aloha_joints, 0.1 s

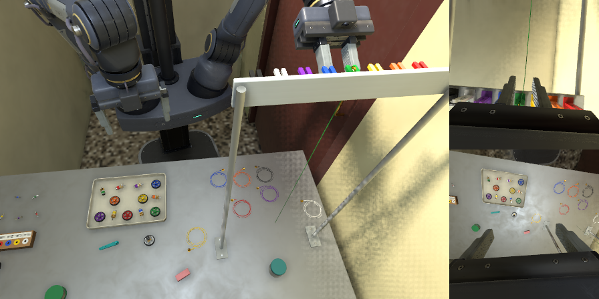R joints -24 23 0 61 -19 103 21, 470 -148 441, 0 0 -100, 0 100 0, 110. L joints -11 19 13 57 -28 45 4, 648 169 610, 89 -20 -41, 22 97 0, 29. Torso joints 493. Base. Camera 890 -130 893, -53 24 -82, 35 94 5
[-0.188, 0.326, 0.221, 1.000, -0.481, 0.789, 0.064, 0.26, -0.417, 0.409, 0.002, 1.069, -0.329, 1.798, 0.366, 1.00, 0.493, 0.000, 0.000, 0.000]

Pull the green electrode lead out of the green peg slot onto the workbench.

[-0.191, 0.369, 0.220, 0.951, -0.485, 0.787, 0.055, 0.20, -0.417, 0.409, 0.002, 1.069, -0.329, 1.798, 0.366, 1.00, 0.493, 0.000, 0.000, 0.000]
